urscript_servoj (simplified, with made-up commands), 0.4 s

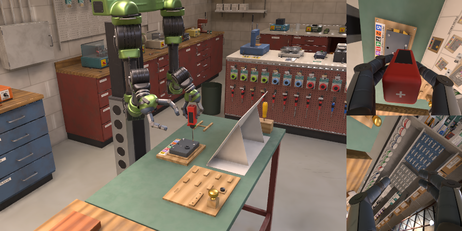R joints 45 -1 143 0 -100 -69, 453 -473 1263, 91 -6 -42, 35 66 67, 60, tips 0 -39 145, 12 38 146, -12 38 146. L joints -54 -6 129 -34 -99 -132, 330 -22 1090, 0 -1 -100, 99 11 0, 36, tips 0 25 144, 12 -28 146, -12 -28 146. Torso joints 796. Base. Camera 1054 -1485 1760, -46 80 -38, 87 49 -3
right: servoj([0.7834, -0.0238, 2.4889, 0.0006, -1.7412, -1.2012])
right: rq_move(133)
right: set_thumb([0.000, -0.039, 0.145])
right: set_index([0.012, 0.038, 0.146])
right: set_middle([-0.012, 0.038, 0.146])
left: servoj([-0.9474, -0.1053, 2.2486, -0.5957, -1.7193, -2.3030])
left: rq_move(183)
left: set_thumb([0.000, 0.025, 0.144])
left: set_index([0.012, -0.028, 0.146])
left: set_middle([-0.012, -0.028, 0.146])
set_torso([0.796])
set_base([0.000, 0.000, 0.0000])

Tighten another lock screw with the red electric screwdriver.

right: servoj([0.7839, -0.0249, 2.4886, 0.0010, -1.7399, -1.2015])
right: set_thumb([0.000, -0.040, 0.145])
right: set_middle([-0.012, 0.039, 0.147])
left: servoj([-1.1098, -0.0408, 2.2169, -0.6192, -1.8066, -2.2554])
left: rq_move(213)
left: set_thumb([0.000, -0.001, 0.134])
left: set_index([0.012, -0.004, 0.138])
left: set_middle([-0.012, -0.004, 0.138])
set_base([0.000, 0.000, 0.0002])
